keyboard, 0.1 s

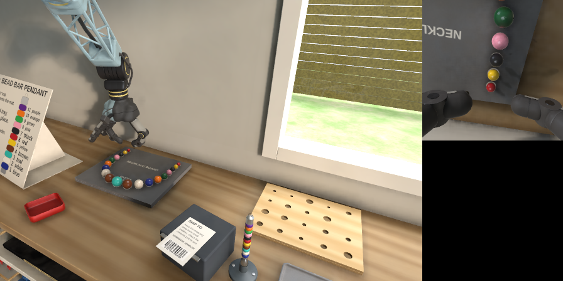R -287 432 824, 2 100 7, -95 0 30, 39, tips 0 -33 159, 30 123 158, 0 29 160, -30 119 162. Camera 480, 2 44 90, 100 -3 0

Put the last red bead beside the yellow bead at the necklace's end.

> r16 s8 z20 thumb 0 -4 4 middle 0 3 5 ring 0 -1 1
